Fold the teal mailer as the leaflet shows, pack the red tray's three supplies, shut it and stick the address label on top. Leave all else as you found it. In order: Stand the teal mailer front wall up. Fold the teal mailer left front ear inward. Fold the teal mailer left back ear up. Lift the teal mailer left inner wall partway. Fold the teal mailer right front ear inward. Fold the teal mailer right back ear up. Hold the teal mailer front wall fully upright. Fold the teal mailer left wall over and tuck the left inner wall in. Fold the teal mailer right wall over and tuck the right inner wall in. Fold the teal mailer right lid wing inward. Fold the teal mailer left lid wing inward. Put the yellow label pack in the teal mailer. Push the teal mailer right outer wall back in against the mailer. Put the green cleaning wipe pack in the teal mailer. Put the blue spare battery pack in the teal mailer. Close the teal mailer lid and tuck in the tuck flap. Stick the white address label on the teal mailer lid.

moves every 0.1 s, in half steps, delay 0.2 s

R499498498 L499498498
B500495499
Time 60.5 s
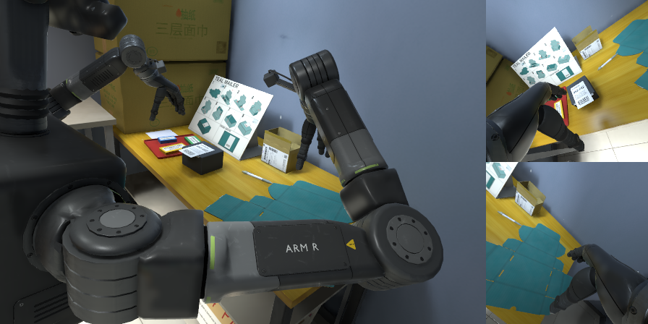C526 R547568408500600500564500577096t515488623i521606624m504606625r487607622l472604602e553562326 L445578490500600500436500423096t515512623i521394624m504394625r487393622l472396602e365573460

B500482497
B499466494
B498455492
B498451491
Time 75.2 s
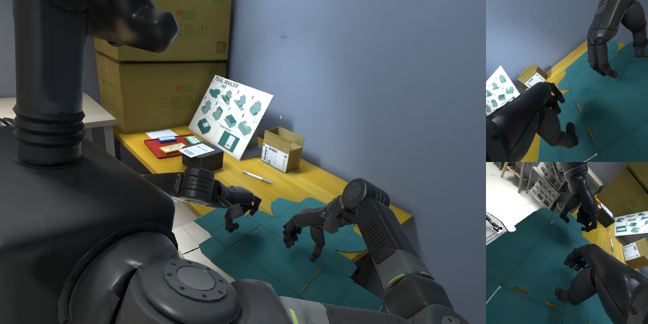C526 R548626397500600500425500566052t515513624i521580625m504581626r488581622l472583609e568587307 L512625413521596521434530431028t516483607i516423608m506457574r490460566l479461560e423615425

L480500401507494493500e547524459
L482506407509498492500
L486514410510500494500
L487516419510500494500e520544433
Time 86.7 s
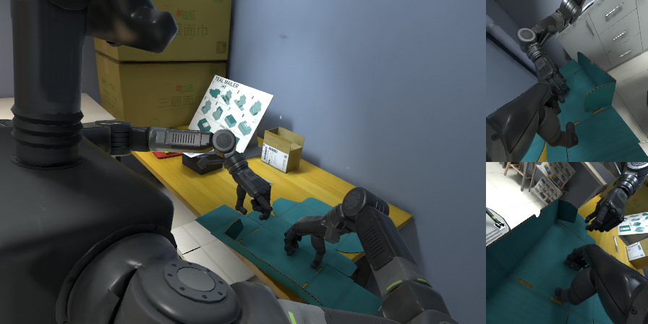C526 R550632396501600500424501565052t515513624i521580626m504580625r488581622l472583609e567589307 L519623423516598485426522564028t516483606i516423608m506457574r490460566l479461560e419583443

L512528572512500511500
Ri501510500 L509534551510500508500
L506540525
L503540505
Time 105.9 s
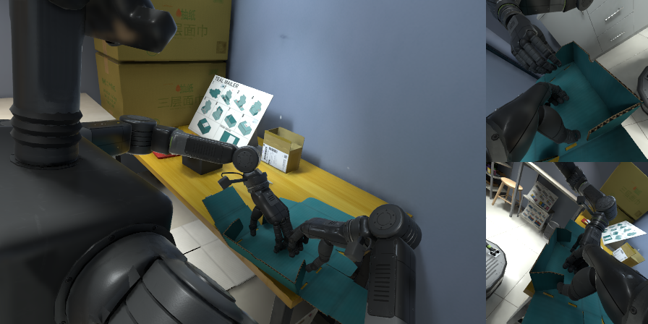C526 R546619381478597512430476568030t516524625i521569625m504569625r488570622l472572609e554614298 L528632410501600500425500566068t515495625i521412626m504411625r488410621l472409609e436578441

hold
hold
Li500499499
hold
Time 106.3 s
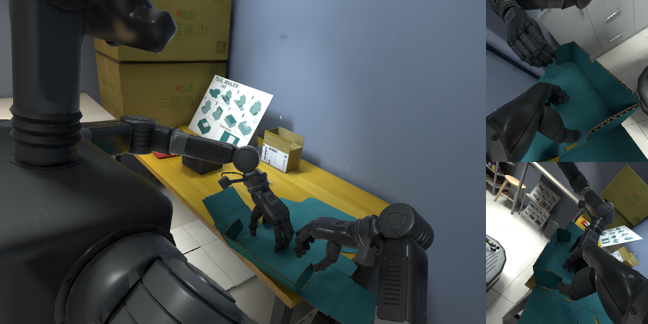C526 R548617379481597514429476566029t515525625i521569625m504569625r488570622l472572609e555613296 L528632410501600500425500566068t515495625i521412626m504411625r488410621l472409609e436578441

R521504508506502506500
R557508519516506514500 Lm498490501
R582512529523510518500
R590514531526512519500
R591520528524514516500 Lm499490502
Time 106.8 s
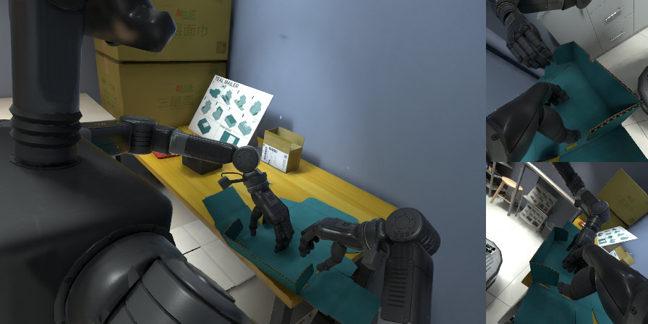C526 R553618381477595519431470566029t515525625i521569625m504569625r488570622l472572609e555613296 L528632410501600501425500566069t515495625i521411625m504411625r488410621l472409609e436578441

R587526526517518513500
R582532522513520509500 Lt501500499
R573540518510520508500 Lm498491502
R552550512509516506500
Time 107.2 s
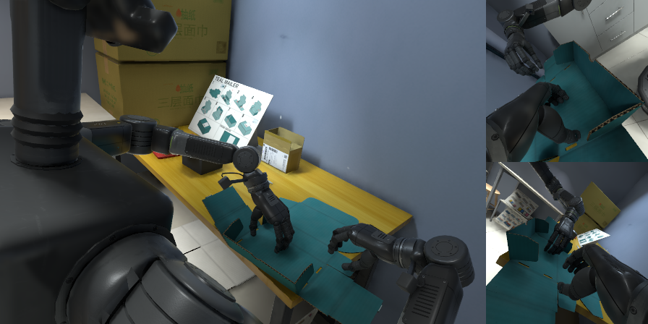C526 R571621387468587536442451566029t515525625i521569625m504569625r488570622l472572609e555612301 L528632410500600501425500566069t515495625i521411625m504411625r488410621l472409609e436578441

R525560506508508505500
R505552504507502503500
R497532502
R489510509502500499500 Lt500500501
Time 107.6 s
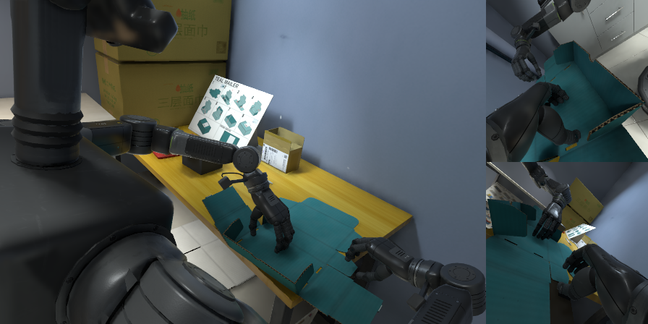C526 R582631390467583546452444568029t515525625i521569625m504569625r488570622l472572609e555612305 L528632410501600501425500566069t515495624i521411625m504411625r488410621l472409609e436578441

R477500519
R473484521499500498500
R482462516495500496500 Lm498491503
R488448515489498493500
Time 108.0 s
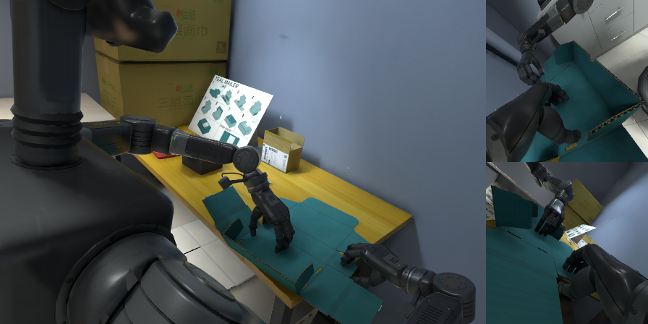C526 R580635392467582547453442567029t515525625i521569625m504569625r488570622l472572609e553614306 L528632410501600501425500566069t515495624i521411625m504411625r488410621l472409609e436578441

R487448520484492489500
R477452531482486486500
R469456541479482482500t500501499
R460466546477480479500
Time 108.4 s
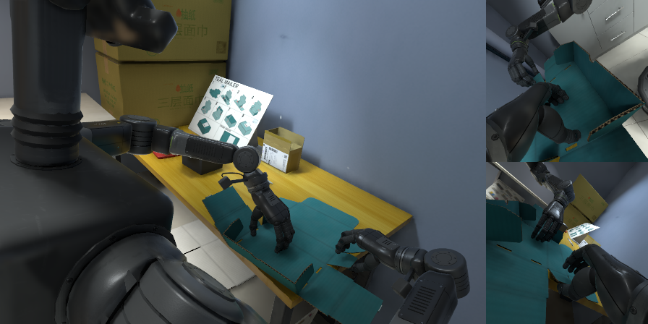C526 R577627396470586540448450569030t515524625i521569625m504569625r488570622l472572609e554611308 L528632410501600501425500566069t515495625i521411625m504412625r488410621l472409609e436578441

R456480547476480477500t500503499
R453496546477482479500
R454510543479484478500
R459520536485488484500t500503500 Lm498490502
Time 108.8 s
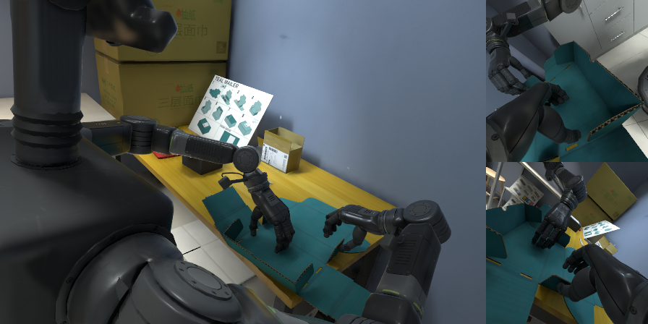C526 R570621404479595522433469568031t515523624i521569625m504569625r488570622l472572609e557603319 L528632410501600501425500566069t515495625i521411625m504411626r488410621l472409609e436578441

R464530530
R473536521
R481540514
R491530508
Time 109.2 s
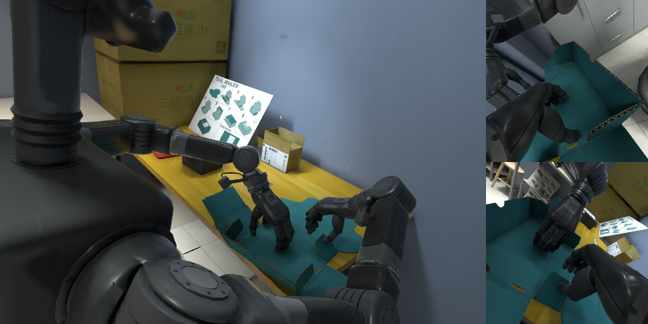C526 R561625411488599510425484564029t515525624i521569625m504569625r488570622l472572609e554600328 L528632410501600501425500566069t515495625i521411625m504411626r488410621l472409609e436578441

R495516503
Lm498491501
hold
hold
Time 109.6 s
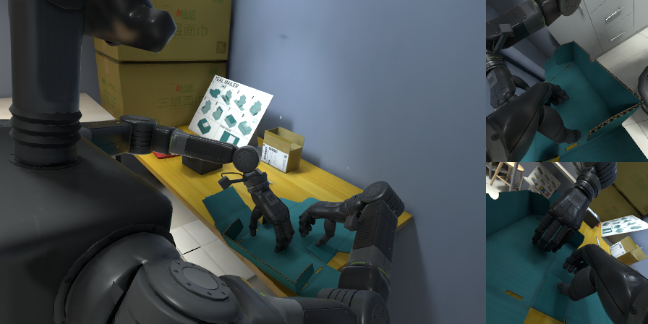C526 R559629413489599510425485564029t515525624i521569625m504569625r488570622l472572609e552602329 L528632410501600501425500566069t515495625i521411625m504411626r488410621l472409609e436578441

hold
R504498495497500499500
R512476490494500494500t500503500 Lm498491502
R527460479493500493500 Lt499500499
R538458467492500491500t501500500
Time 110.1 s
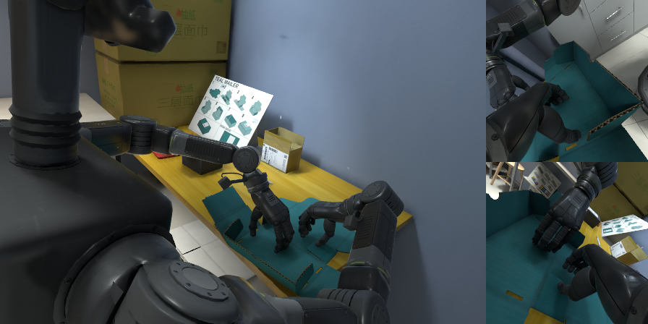C526 R559629413490599508425487564028t515526624i521569625m504569625r488570622l472572609e553601329 L528632410500600501425500566069t515495625i521411625m504411625r488410621l472409609e436578441

R546478457489500486500t500499500 Lm498492502
R549498455486500481500t500498500
R541508464486500485500 Lt500500501i500500501
R522504482 Lm498492503
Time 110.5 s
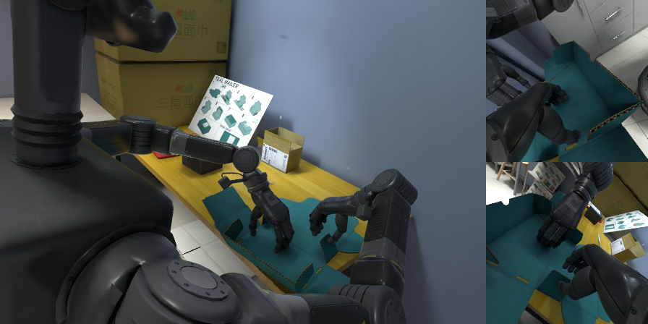C526 R566623407497600503424496565027t515527624i521569625m504569625r488570622l472572609e557597327 L528632410501600501425500566069t515495624i521411625m504410625r488410621l472409609e436578441

Rt500499500
hold
Lm498492502
hold
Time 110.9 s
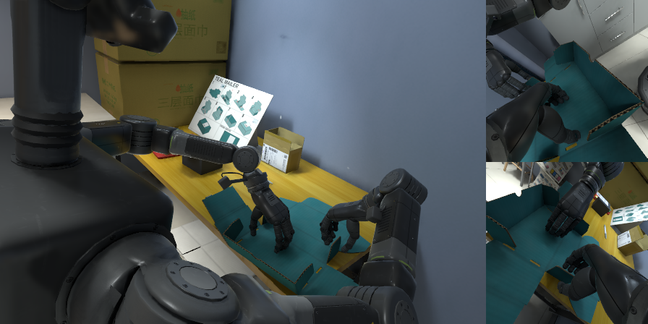C526 R572624402504600497424505565029t515525624i521569625m504569625r488570622l472572609e558595325 L528632410501600501425500566069t515495625i521412626m504411625r488410621l472409609e436578441

Lm498492502
hold
R499500498 Li500499500
Li500499499
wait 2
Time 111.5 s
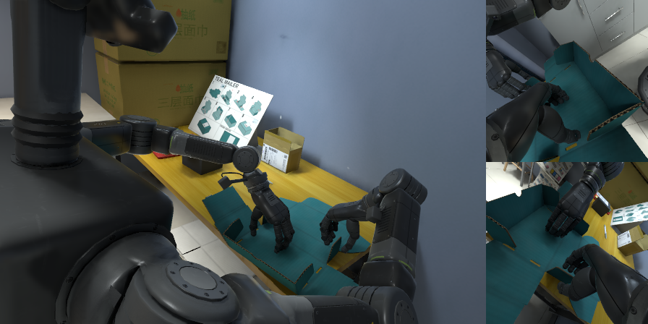C526 R572624402504600497424505565029t515525624i521569625m504569625r488570622l472572609e558595325 L528632410501600501425500566069t515495625i521412626m504411625r488410621l472409609e436578441

hold
R503506505492500505500 L497484499t500504499i500496500m498487501r500496500l500496499
R506514510480500510500 L496450498503498508500t500510500i500491501m498480500r500491500l500492496
R506518513475498513500 L500434493501490506500t500514499i500490501m499481498r500488500l500489495
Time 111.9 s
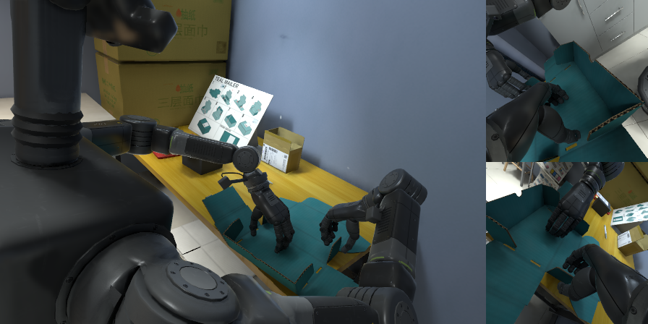C526 R572625402502600495424505565029t515525624i521569625m504569625r488570622l472572609e558595326 L528631410499600501425499566072t515496625i521410625m503407627r488409621l472409608e436577441

R505514511475498513500 L497444488501480506500m501496498r500490500
R503512508480500513500 L496466482500476504500i500496499m502504499l499494497
R503510508485500510500 L497484481500474504500i500497499m502506500e501474502
R499508503489500505500 L498492482500472504500
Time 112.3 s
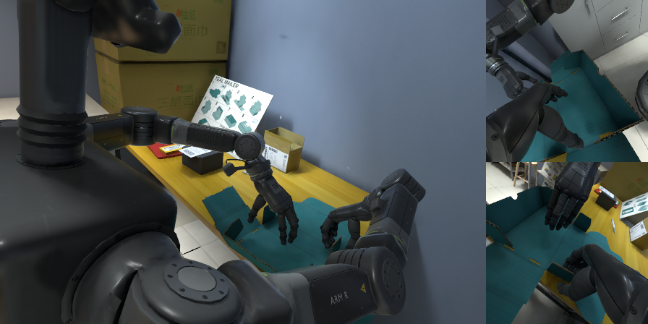C526 R573628404493598480423508563029t515525624i521569625m504569625r488570622l472572609e556587336 L528621409496600501419496559096t514509624i521400626m503392625r488397622l472399604e436572442

L500492481500468504500
Re488478519 L500492477500464504500
L500490474500462504500
R497498495500500500500 L500490474500462504500
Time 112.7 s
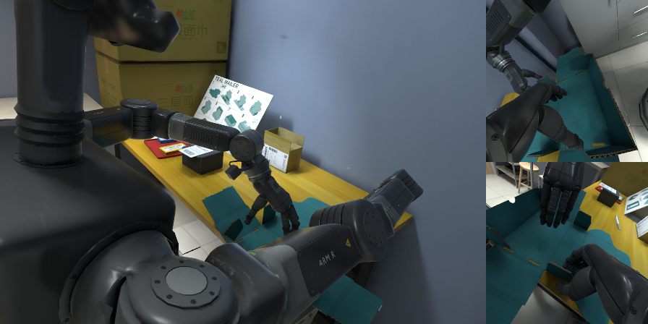C526 R573629405490596473423510563029t515525624i521569625m504569625r488570622l472572609e550574348 L527620405493600500409493540096t514510624i521397625m504396625r488396622l472398604e436567442

L498492475500462507500
L501492476500462507500
L501492476499462506500
L498492475500462504500e524482490
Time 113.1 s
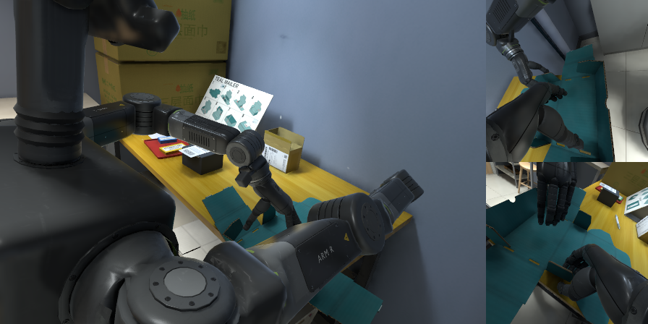C526 R574629405490596473423509563029t515525624i521569625m504569625r488570622l472572609e549572349 L528618400489599498402489514096t514510624i521397625m504397625r488396622l472398604e439563441

L498492475501462506500e528480487
L498490475501462506500e531484485
L500490477499462506500e530488484
L498492475499462506500
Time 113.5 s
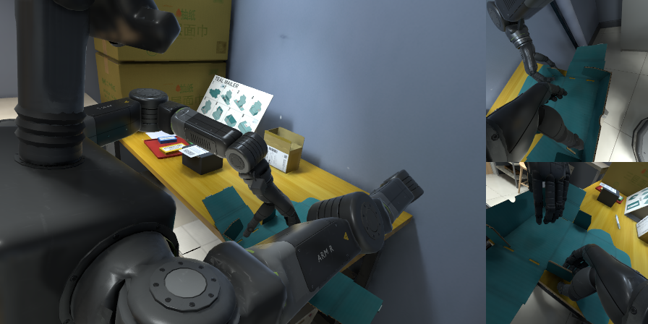C526 R574630405490596473423509563029t515525624i521569625m504569625r488570622l472572609e548571350 L528617395486599495402485487096t514510624i521397625m504397625r488396622l472398604e444559439

L498492475500462504500
L498490475501462506500
L500490477500462507500
L500492477499462506500
